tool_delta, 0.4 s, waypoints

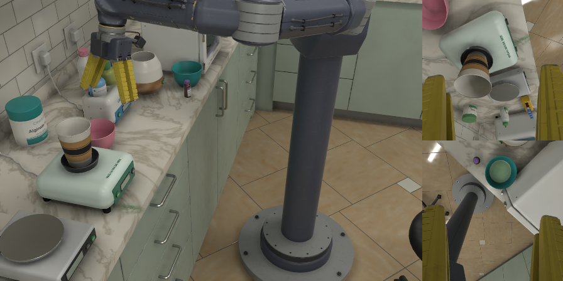R -63 504 1561, 0 100 0, -37 0 93, 110. L -266 586 1022, -15 96 -22, 83 0 -55, 110. Camera 852, -1 58 81, 100 1 0

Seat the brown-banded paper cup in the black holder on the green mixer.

done
